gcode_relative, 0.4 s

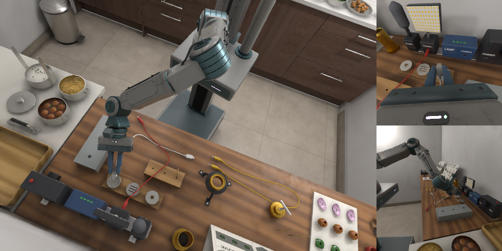R 730 9 95, 72 42 -56, 49 -87 -2, 16. Base. Camera 842 254 881, -46 -14 -88, -51 85 14

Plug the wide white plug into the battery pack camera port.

G91 G1 X55.5 Y-40.1 Z-14.6 A-0.1 B-0.2 C-14.7 S8.9
